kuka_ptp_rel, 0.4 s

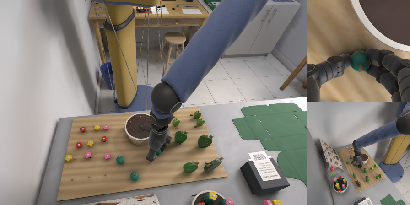R joints 89 29 133 99 47 -7 66, 359 -789 34, 0 0 -100, 21 98 0, 23, tips 0 -23 176, 15 21 178, -15 22 178. Torso joints 896. Base. Camera 411 -1126 740, -15 65 -75, 96 28 4

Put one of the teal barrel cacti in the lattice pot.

PTP_REL {A1 4.88, A2 -2.63, A3 -7.36, A4 5.71, A5 4.92, A6 1.44, A7 -11.34}
GRIP(7.6)
SET_thumb({thumb_x 0.0, thumb_y 4.1, thumb_z -0.8})
SET_index({index_x 0.0, index_y -3.1, index_z -1.7})
SET_middle({middle_x 0.0, middle_y -3.2, middle_z -1.5})
